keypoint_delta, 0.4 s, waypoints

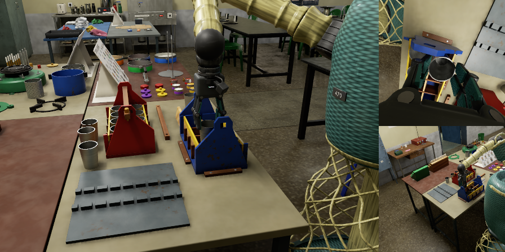R 54 377 884, 0 100 1, -98 0 -19, 55. Base. Camera 1337, -1 41 91, 100 1 0

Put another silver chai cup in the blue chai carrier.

R500525501494500497506500499 B500500500
